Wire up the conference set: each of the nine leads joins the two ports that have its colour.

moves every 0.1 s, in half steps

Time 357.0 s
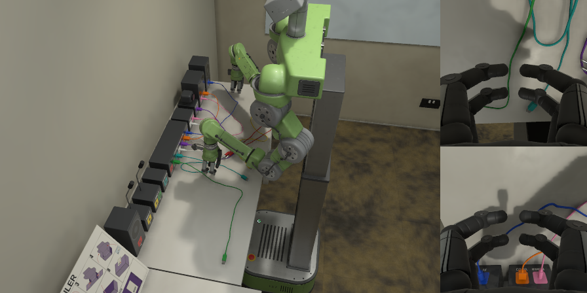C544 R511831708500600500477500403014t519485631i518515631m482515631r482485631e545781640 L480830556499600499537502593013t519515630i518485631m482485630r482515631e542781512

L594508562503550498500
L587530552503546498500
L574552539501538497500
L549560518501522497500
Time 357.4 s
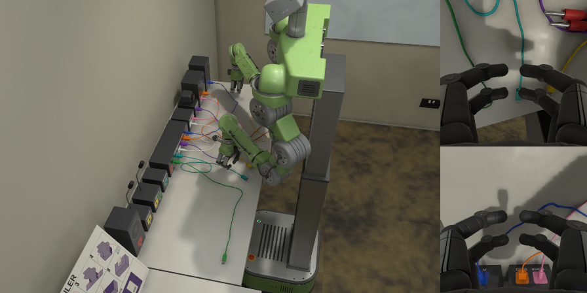C544 R511831708500600500477500403014t519485631i518515631m482515631r482485631e545781640 L497835567499600499564501577013t519515630i518485631m482485630r482515631e543782506

L524556498
L510536492503500498500
hold
hold
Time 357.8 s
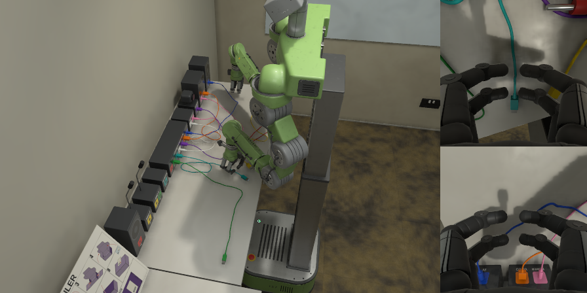C544 R511831708500600500477500403014t519485631i518515631m482515631r482485631e545781640 L501844568500600500569500572013t519515630i518485631m482485630r482515631e544784504

hold
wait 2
R500498496 L501500497
L500500496
hold
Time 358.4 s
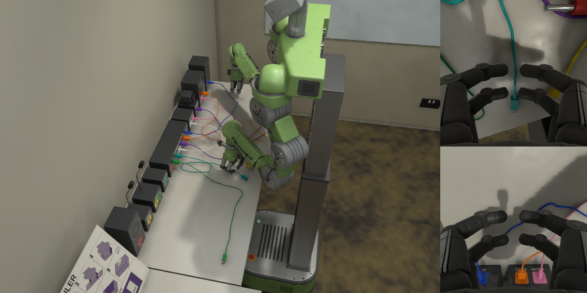C544 R511831708500600500477500403014t519485631i518515631m482515631r482485631e545781640 L501844568500600500569500573013t519515630i518485631m482485630r482515631e544784504

hold
R501498497
hold
L508502493500498500500
L521506484501492502500
L525510479501488502500
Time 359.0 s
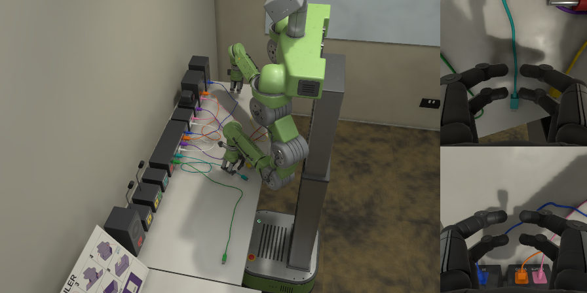C544 R511831708500600500477500403014t519485631i518515631m482515631r482485631e545781640 L502845567500600500568500574013t519515630i518485631m482485630r482515631e545784501

L523516480500488500500
L517522486500492500500
L511524491
L507518496
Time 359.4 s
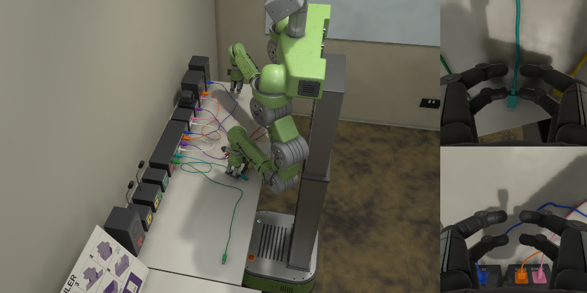C544 R511831707500600500477500403014t519485631i518515631m482515631r482485631e545781640 L507850563499600500562501578013t519515630i518485631m482485630r482515631e547784497

hold
hold
hold
Lt500495500i500505500m500505500r500495500
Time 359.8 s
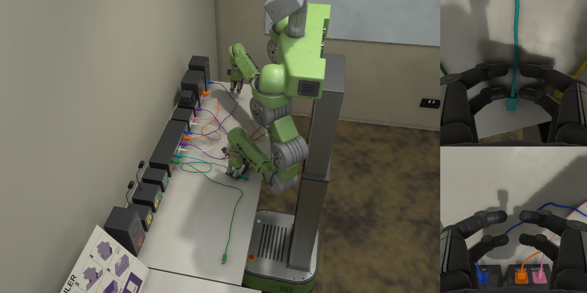C544 R511831708500600500477500403014t519485631i518515631m482515631r482485631e545781640 L507851563500600500562500578013t519515630i518485631m482485630r482515631e547784497

hold
Lt500495500i500505500r500495500
Lt500497500i500505500m500505500r500495500
Lt500497500i500505500m500505500r500495500
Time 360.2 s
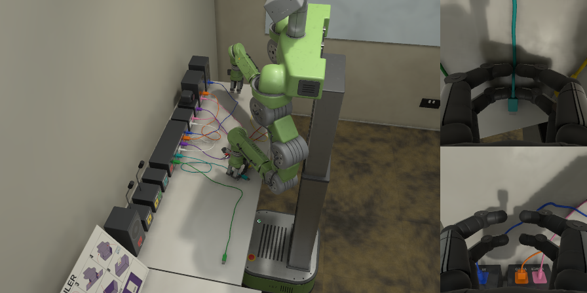C544 R511831707500600500477500403014t519485631i518515631m482515631r482485631e545781640 L507850563500600500562500578003t519509630i518491631m482490631r482510631e547784497

Lt500497501i500505500m500499500r500499500
Lt500496500i500506499m500499499r500500499
Lt500495500i500506499m500499499
Lt500497499i500502499
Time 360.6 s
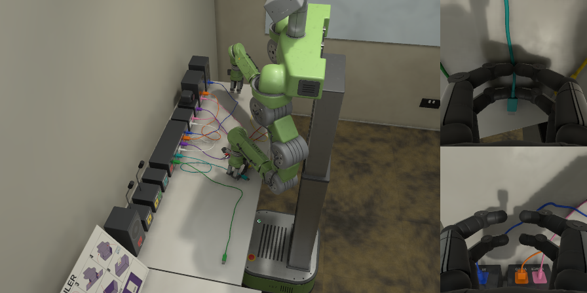C544 R511831708500600500477500403014t519485631i518515631m482515631r482485631e545781640 L507850563500600500562500578000t519507632i518493632m482489631r482510631e547784497

Lt500493495i500512492m500510495r500489494
Lt500487490i500521484m500519488r500480487
Lt500483486i500527477m500525482r500474481
hold
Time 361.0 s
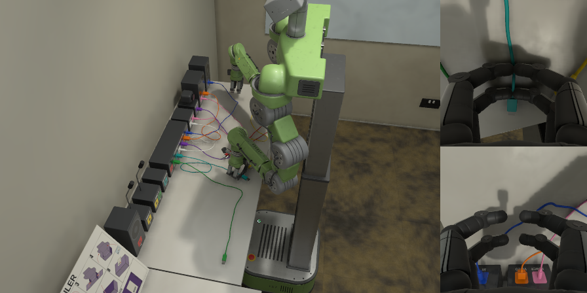C544 R511831708500600500477500403014t519485631i518515631m482515631r482485631e545781640 L507850563500600500562500578000t519506631i518493632m482492630r482507629e547784497

Li500526479m500522484r500478484
Lt499486490i500523484m500519488r500481488
Lt499489492i500519487m500516491r500485491
Lt499491493i500516490m500512493r500488493
